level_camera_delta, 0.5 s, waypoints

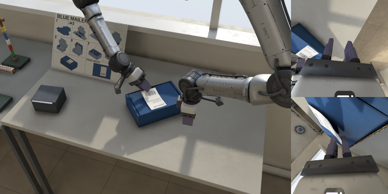R -12 892 1002, 69 68 -24, -46 68 58, 15. L 147 814 742, 0 100 0, -28 0 -96, 34. Base. Camera 1778, -1 69 73, 100 2 0

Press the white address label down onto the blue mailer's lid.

R486478537502502502500 L500500500500500500500 B500500500
